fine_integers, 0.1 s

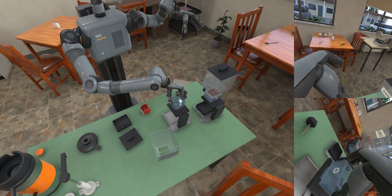R 604 160 182, 49 -9 -87, 14 99 -2, 65, tips 16 6 123, 27 88 125, 6 88 125, -14 42 57. L 387 448 450, 74 -8 -67, -12 -99 -1, 96, tips 17 13 122, 29 -106 123, 6 -107 125, -18 -107 121. Base. Camera 974 -253 840, -57 32 -76, 55 83 -7
60354,15995,18230,1834,26177,-738,6524,1620,617,12335,2732,8798,12480,560,8785,12460,-1351,4234,5677,38654,44762,45011,28319,-1725,12542,9600,1685,1262,12196,2906,-10596,12350,560,-10688,12460,-1799,-10703,12098,0,0,0

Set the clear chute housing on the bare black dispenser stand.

60428,15935,17314,1836,26170,-721,5058,1756,2030,12349,2638,8172,12489,560,8054,12431,-1328,4160,5716,38642,44719,45014,28321,-1730,12544,9600,1683,1261,12196,2905,-10594,12350,560,-10686,12460,-1799,-10705,12098,-2,0,0
